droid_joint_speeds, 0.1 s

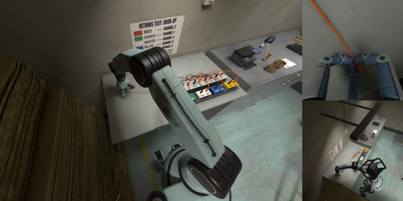R joints -22 48 71 -4 52 -79, 560 229 859, 1 0 -100, -23 97 0, 5, tips 0 -7 132, 11 7 132, -10 5 132. Torso joints 268. Base. Camera 38 188 1503, 51 -16 -85, -31 -95 0

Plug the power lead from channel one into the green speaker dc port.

[0.00, -0.07, 0.05, 0.00, 0.02, 0.00, 0.97, 0.000, 0.015, -0.002, 0.000, 0.000, 0.000, 0.000, 0.000, 0.000, 0.000, 0.000, 0.000, 0.00]
